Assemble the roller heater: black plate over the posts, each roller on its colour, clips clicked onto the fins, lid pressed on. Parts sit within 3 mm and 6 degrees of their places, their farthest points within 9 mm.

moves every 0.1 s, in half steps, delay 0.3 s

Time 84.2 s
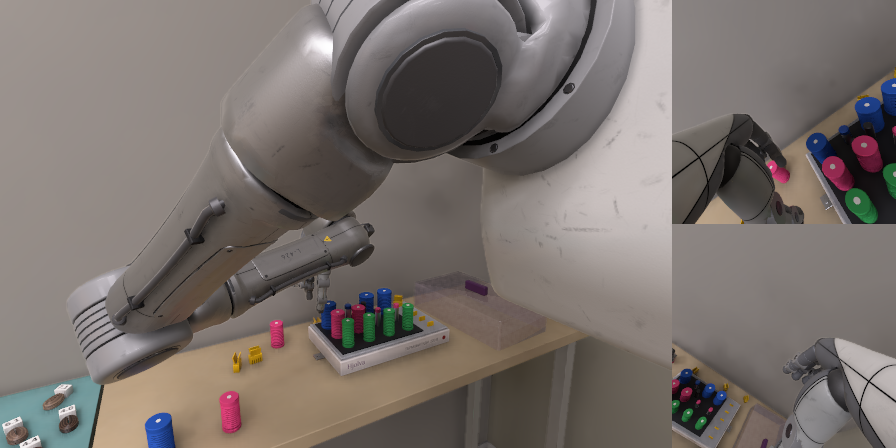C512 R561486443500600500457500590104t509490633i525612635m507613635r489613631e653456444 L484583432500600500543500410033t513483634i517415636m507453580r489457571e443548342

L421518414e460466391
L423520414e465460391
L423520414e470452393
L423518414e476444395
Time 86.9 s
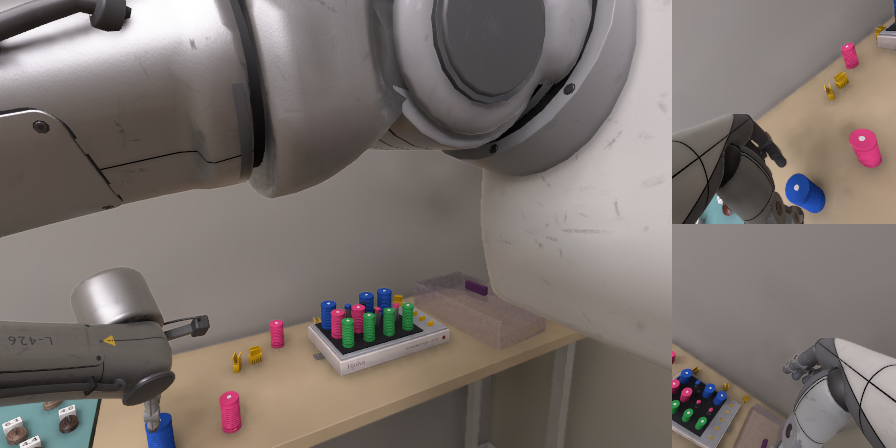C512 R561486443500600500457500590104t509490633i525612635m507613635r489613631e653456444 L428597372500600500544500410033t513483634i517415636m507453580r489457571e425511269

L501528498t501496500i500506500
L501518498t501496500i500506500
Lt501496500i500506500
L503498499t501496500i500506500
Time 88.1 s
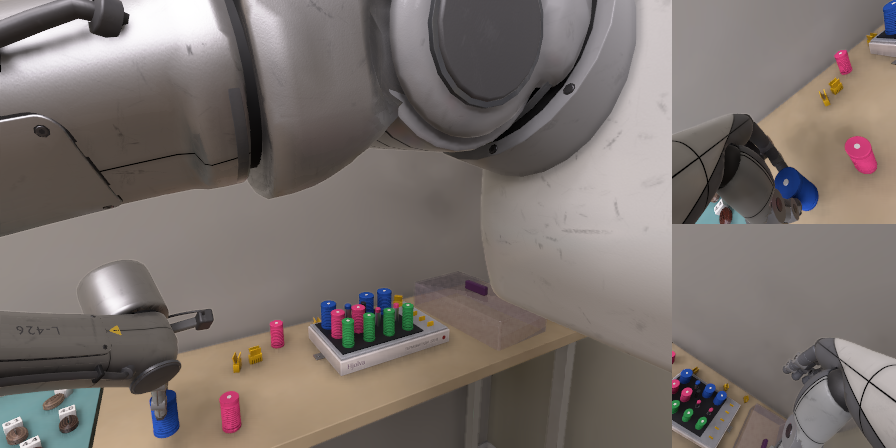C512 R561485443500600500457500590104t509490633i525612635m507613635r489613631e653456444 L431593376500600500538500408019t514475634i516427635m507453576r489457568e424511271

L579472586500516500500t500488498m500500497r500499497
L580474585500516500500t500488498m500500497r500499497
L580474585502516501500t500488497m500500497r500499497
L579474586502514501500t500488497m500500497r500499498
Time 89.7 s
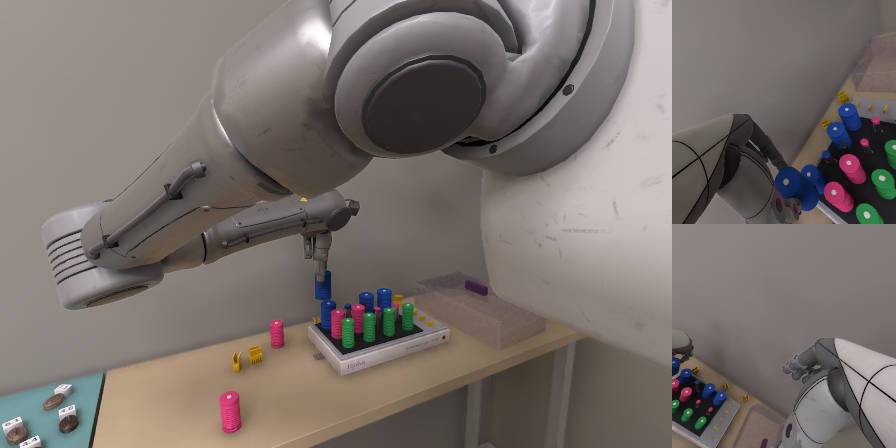C512 R561486443500600500457500590104t509490633i525612635m507613635r489613631e653456444 L492570445500600499497499400019t514475634i517427635m507452568r489453560e434530349

L524552525503512499500t500488497
L508540507503508499500t500488497
L496522498t500488498
L497508497t500488498
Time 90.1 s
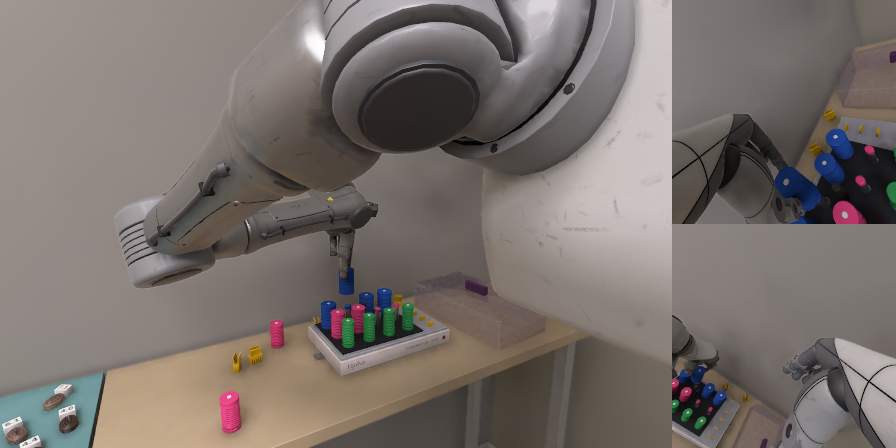C512 R562486443500600500457500590104t509490633i525612635m507613635r489613631e653456444 L504576459500600499485499401019t514475634i517427635m507452568r489453560e444531364

Lt500488498
Lt500488497
Lt500488497
Lt500488497
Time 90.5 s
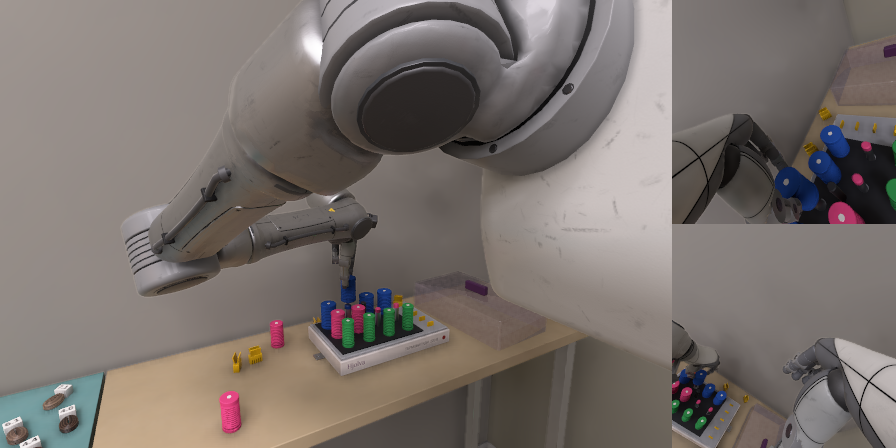C512 R561486443500600500457500590104t509490633i525612635m507613635r489613631e653456444 L504580459500600500482500402019t514475634i517427635m507452568r489453560e446533364

L497498497t500488498
L496498494t500488498
Lt500488498
Lt500488497
Lt500488497
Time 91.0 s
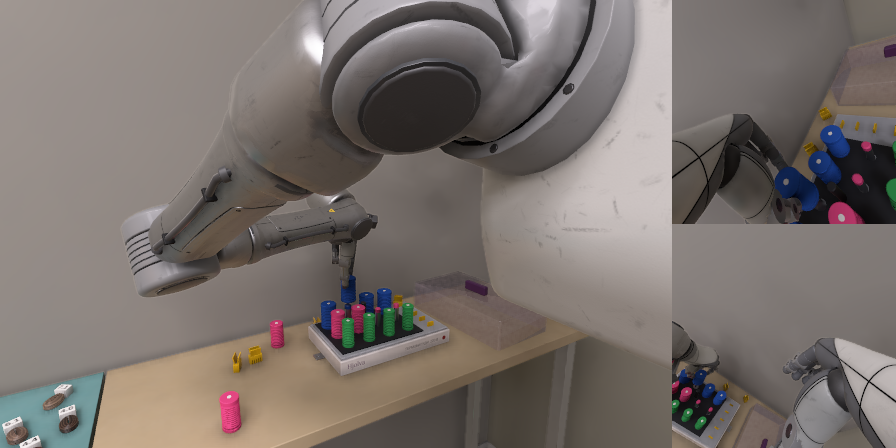C512 R561486443500600500457500590104t509490633i525612635m507613635r489613631e653456444 L504580460500600500482500402019t514475634i517427635m507452568r489453560e446533363

Lt500488497
L500504500t500488498
L499514502t500488498
L500530500t500488498
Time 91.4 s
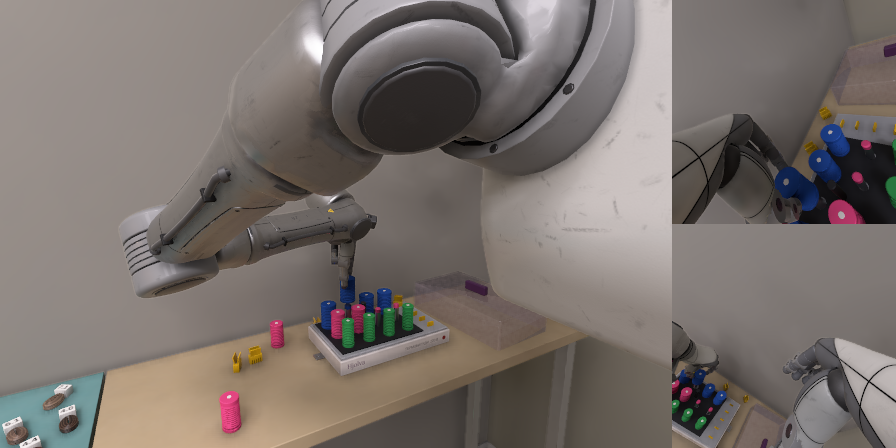C512 R561486443500600500457500590104t509490633i525612635m507613635r489613631e653456444 L504580459500600500482500402019t514475634i517427635m507452568r489453560e446534363

L501546498t500488497
L499548497t500488497
L499538497t500488497
L499522497t500488498
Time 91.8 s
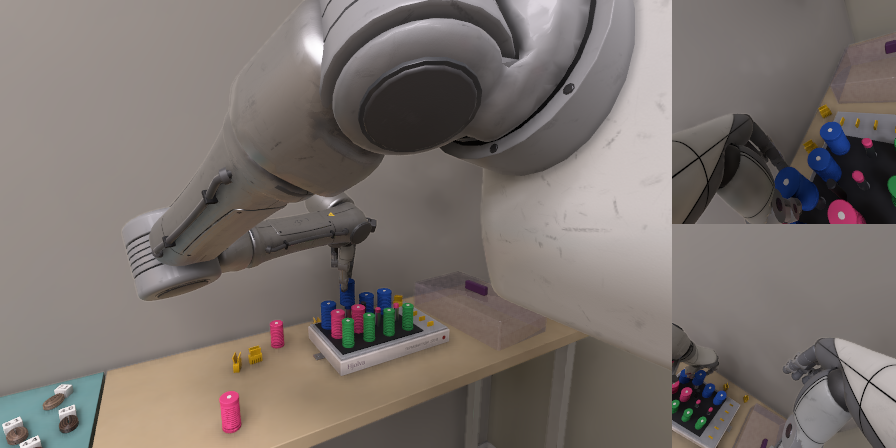C512 R561486443500600500457500590104t509490633i525612635m507613635r489613631e653456444 L504583460500600500483500402019t514475634i517427635m507452568r489453560e447535363

L502508496t500488498
Lt500488498
L499498497t500488497
Lt500488497
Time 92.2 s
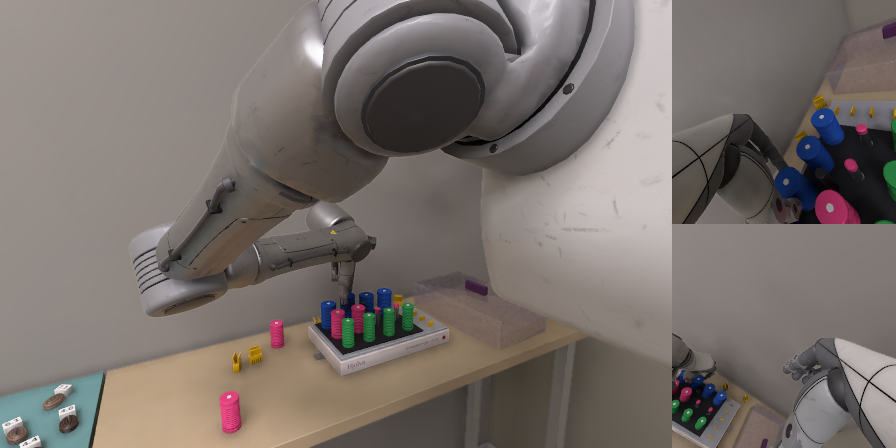C512 R561486443500600500457500590104t509490633i525612635m507613635r489613631e653456444 L504592460500600500482500402019t514475634i517427635m507452568r489453560e449539361

Lt500488497
L501498498t500491498i501509498
L501504498t500497500i500503500
L501508498t500501500i500499500
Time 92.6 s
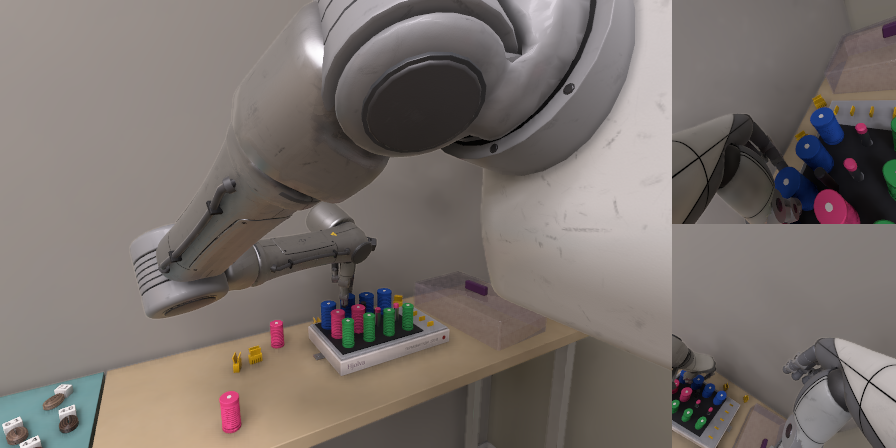C512 R561486443500600500457500590104t509490633i525612635m507613635r489613631e653456444 L504592460500600500482500402019t514475634i517427635m507452568r489453560e449540361

L499508497
L499506497t500501500i500499500
Li500499500
Lt499503500i500497500
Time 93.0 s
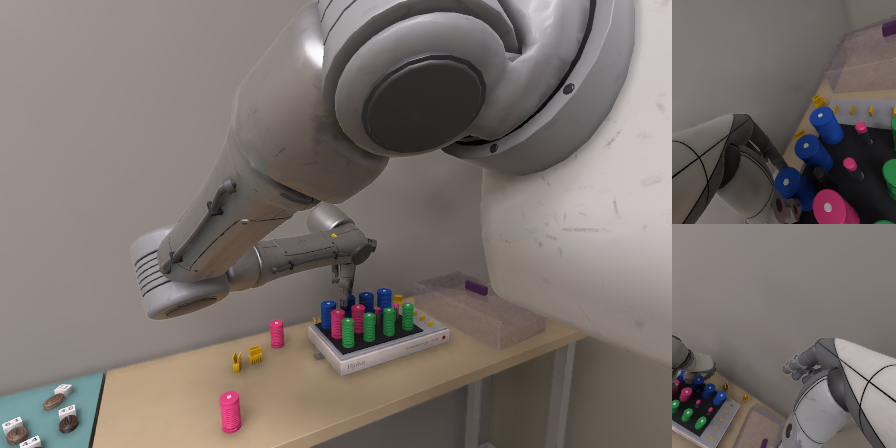C512 R561486443500600500457500590104t509490633i525612635m507613635r489613631e653456444 L504593460500600500482500402021t514476634i517426636m507452568r489453560e449540361

L500494496t499505500i500494500m500501504r500502503
L500488496t499504500i500494500m500501506r500503507
L499472497t500501500m500500506r500503507
L494458498m500500507r500501507e487472512
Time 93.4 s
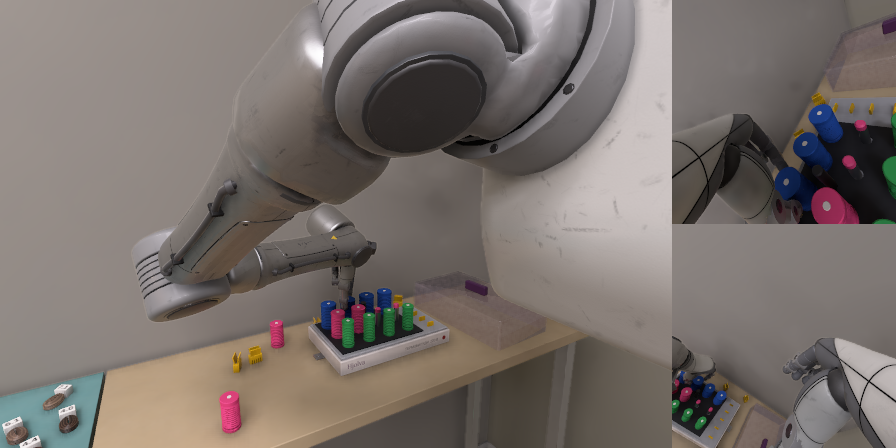C512 R561486443500600500457500590104t509490633i525612635m507613635r489613631e653456444 L504594460500600500482500402023t514477634i517424636m507452568r489453560e450541361

L481440494m499500506
L461434490m499501505r500500503
L435452484
L415482480
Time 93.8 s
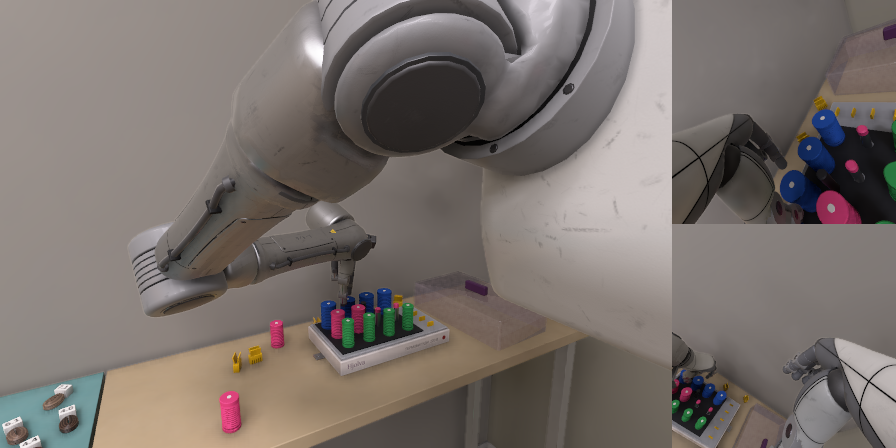C512 R561486443500600500457500590104t509490633i525612635m507613635r489613631e653456444 L504589460500600500483500402029t513481634i517419636m507452575r489456568e448538361

L403510478r500500501
L400526476
L401536477
L405540479
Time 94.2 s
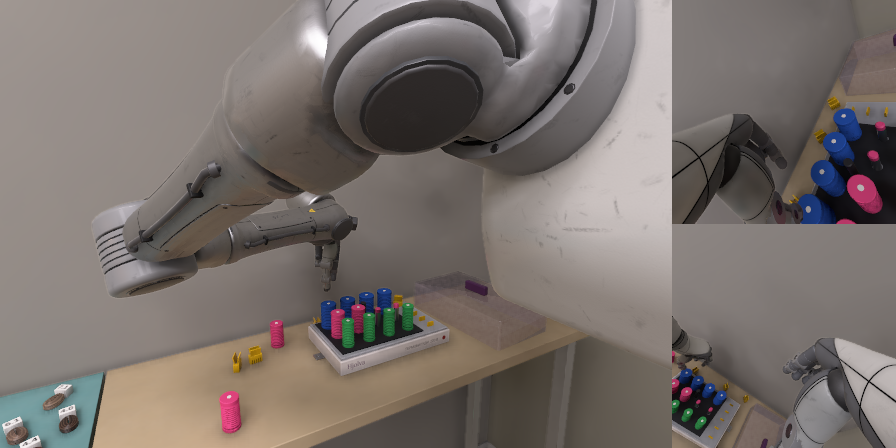C512 R561486443500600500457500590104t509490633i525612635m507613635r489613631e653456444 L492581457500600500482500402028t514480634i517418636m506453580r489456571e439531357

L417544481e481494468
L430548482e488498478
L455542488
L480532492
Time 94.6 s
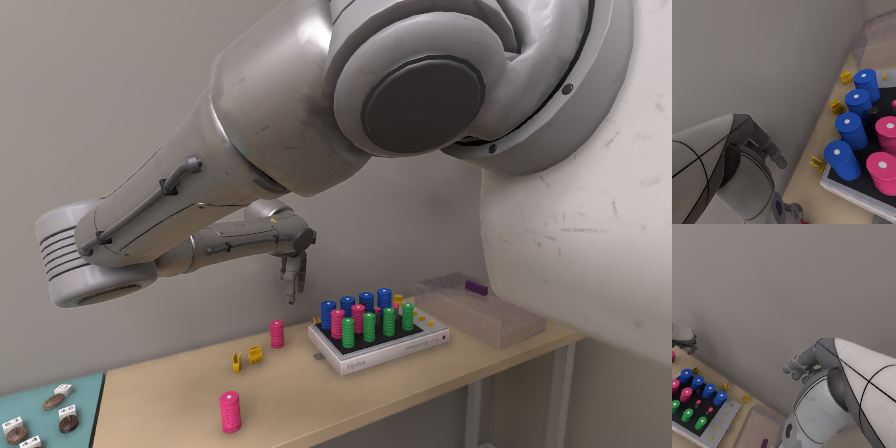C512 R561486443500600500457500590104t509490633i525612635m507613635r489613631e653456444 L472587453500600500482500402028t514480634i517418636m506453580r489456571e433529347

L495516496
L501504498
hold
hold
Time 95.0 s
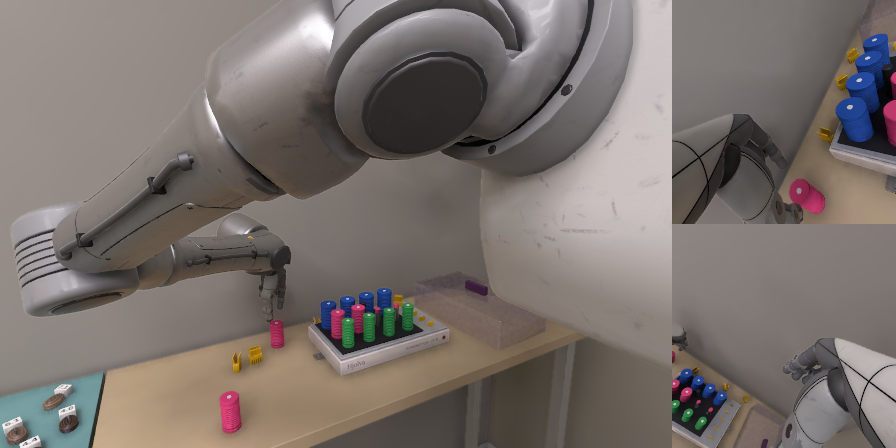C512 R561486443500600500457500590104t509490633i525612635m507613635r489613631e653456444 L462596451500600500482500402028t514480634i517418636m506453580r489456571e431530343

hold
hold
L503498499
hold
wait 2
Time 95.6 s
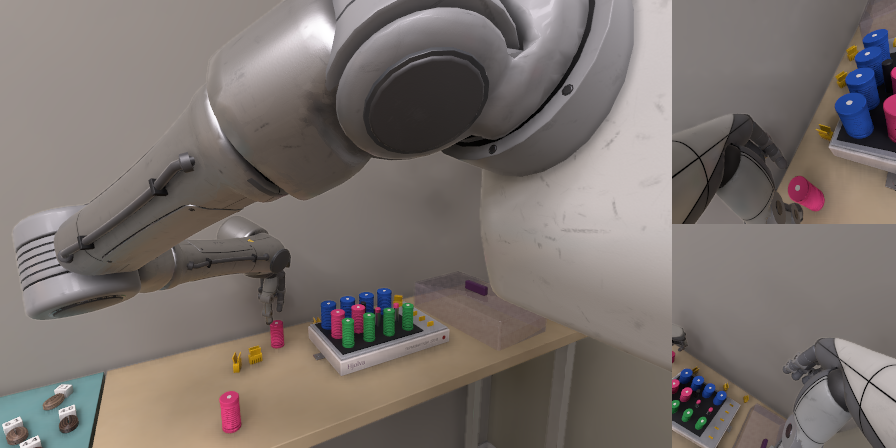C512 R561486443500600500457500590104t509490633i525612635m507613635r489613631e653456444 L461597451500600500482500402028t514480634i517418636m506453580r489456571e431530343

L503504499t501497500i500504500
L503512499t501495500i500505500
L501526498i500505500
L499532497t501496500i500505500
L501528498t500497500i499505500
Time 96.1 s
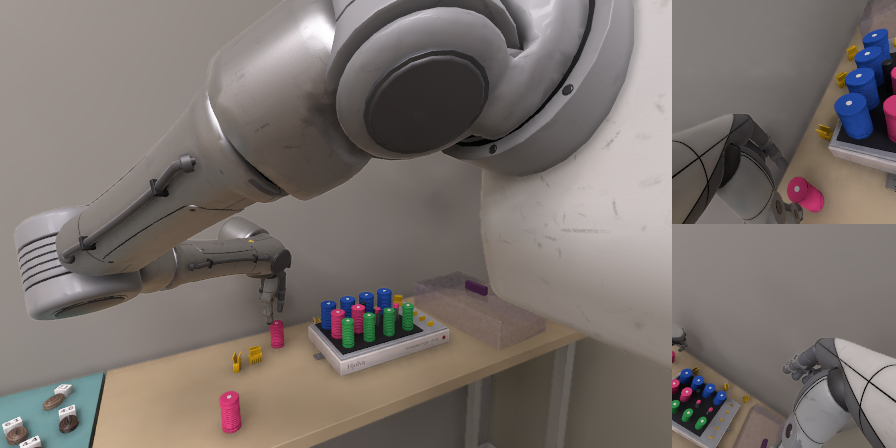C512 R561486443500600500457500590104t509490633i525612635m507613635r489613631e653456444 L462598451500600500482500402026t514479634i517420636m506453580r489456571e431531343

L501518498t500497500i499505500
L501508498t501496500i500506500
L501500498i500506500
L501486498t500501500i500502499
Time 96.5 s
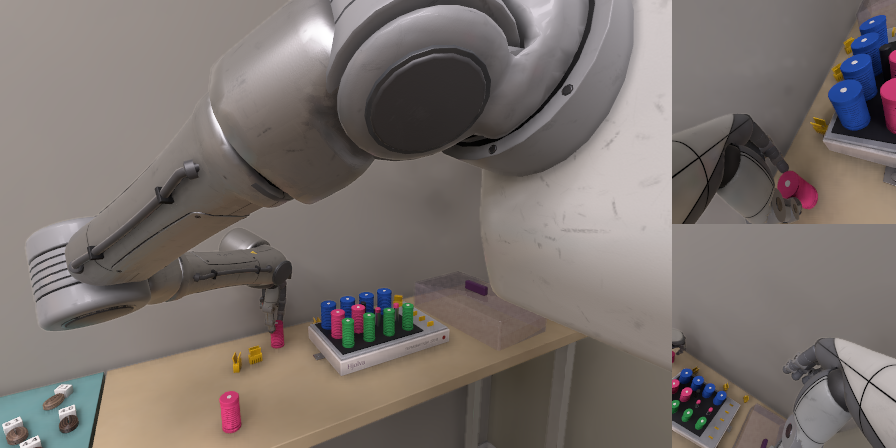C512 R561486443500600500457500590104t509490633i525612635m507613635r489613631e653456444 L462603451500600500482500402018t514474634i516426636m506453580r489456571e433534343

L501472498t500496499i500506498r500500499
L503444499500502500500t501491498i501509497m500500497r500500497
L510418497500504500500t501487497i501511497
L527400498500506500500t501488497m500500496r500500497
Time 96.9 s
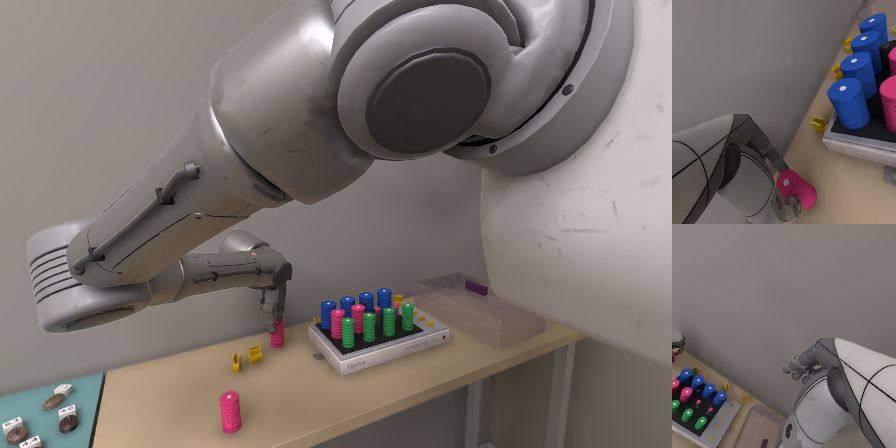C512 R561486443500600500457500590104t509490633i525612635m507613635r489613631e653456444 L462603451500600500482500402017t515474634i516429636m506453580r489456571e433534343

L550402499500506500500t501488497m500500497r500500497
L577418501500506500500t501489498m500500497r500500497e501468535
L598438503498506499500t501489498m500500497r500500497
L612456505498508499500t501489498m500500497r500499497
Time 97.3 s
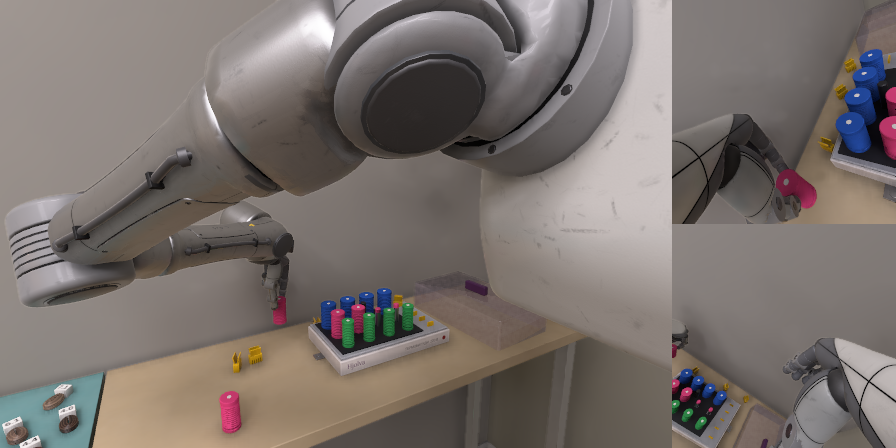C512 R561486443500600500457500590104t509490633i525612635m507613635r489613631e653456444 L465587451500600501480500402014t515472634i516430635m506453576r489456568e430527343

L616466502t501489497m500500497r500499497
L618472501500506500500t501489497m500500497r500499497
L616472502500506500500t501489497m500500497r500499497
L618478503500508500500t501489498m500499497
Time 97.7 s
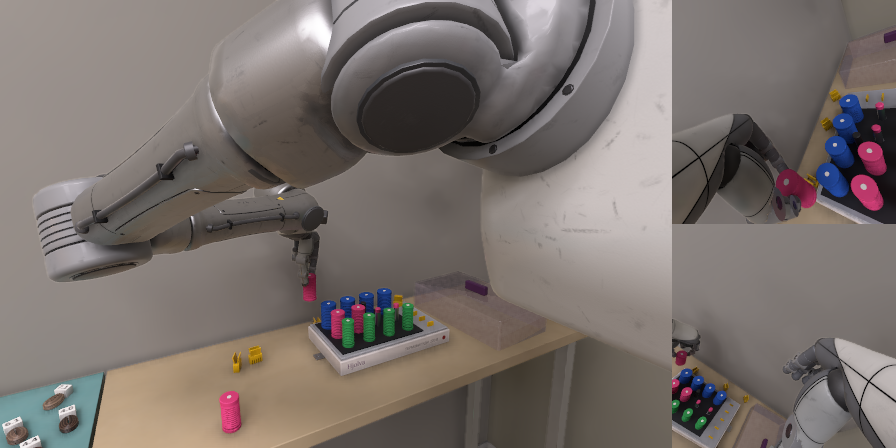C512 R561486443500600500457500590104t509490633i525612635m507613635r489613631e653456444 L485575452500600500475500403014t515472634i516430635m507453572r489456564e431523350

L613490503500506500500t501489498r500499499
L597518501500506500500t501489498m500498499
L574544500500506500500t501489497
L539550499501506498500t501489497e529528509
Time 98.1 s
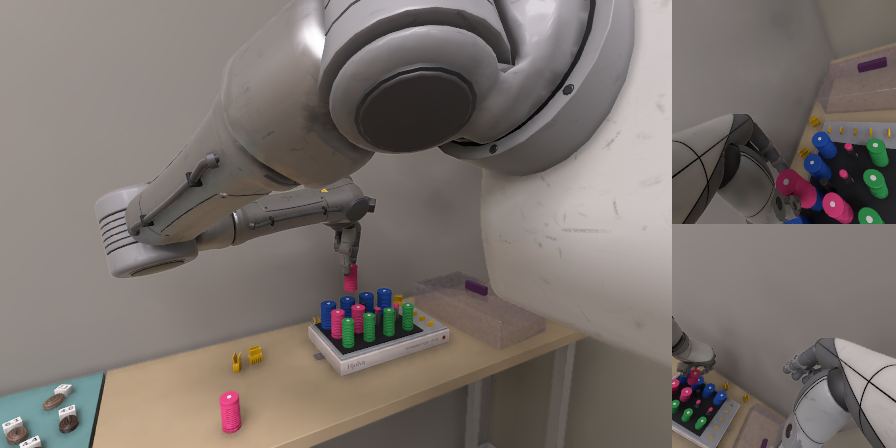C512 R561486443500600500457500590104t509490633i525612635m507613635r489613631e653456444 L509570453500600500471500404015t515472634i516430635m507453568r489454561e440527362

L514540497t501489497
L500520496t501489498
Lt500489498
L499498497t500489498
